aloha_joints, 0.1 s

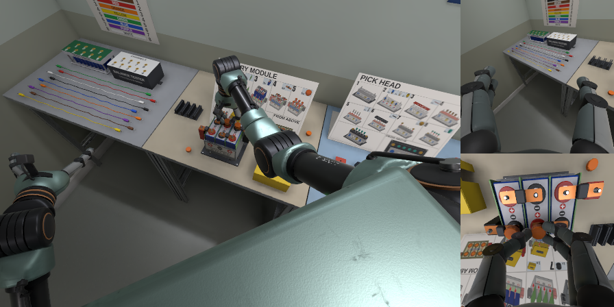R joints 40 -1 58 -1 -99 -44, 619 -227 162, 0 0 -100, 72 70 0, 15, tips 0 -16 146, 12 16 146, -12 15 146. L joints -13 17 136 0 -55 92, 530 282 349, 93 4 -37, -5 -97 -25, 126, tips 0 75 145, 12 -74 147, -12 -74 147. Torso joints 935. Base. Camera 116 -26 801, 47 -20 -86, -39 -92 0
[-0.226, 0.301, 2.369, 0.003, -0.954, 1.609, 1.00, 0.000, 0.075, 0.145, 0.012, -0.074, 0.147, -0.012, -0.074, 0.147, 0.707, -0.021, 1.015, -0.016, -1.724, -0.763, 0.12, 0.000, -0.016, 0.146, 0.012, 0.016, 0.146, -0.012, 0.015, 0.146, 0.935, 0.000, 0.000, 0.000]

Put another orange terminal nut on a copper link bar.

[-0.224, 0.300, 2.367, 0.003, -0.954, 1.608, 1.00, 0.000, 0.075, 0.145, 0.012, -0.074, 0.147, -0.012, -0.074, 0.147, 0.711, -0.022, 1.007, -0.015, -1.722, -0.246, 0.00, 0.000, -0.006, 0.141, 0.012, 0.009, 0.144, -0.012, 0.008, 0.144, 0.935, 0.000, 0.000, 0.000]
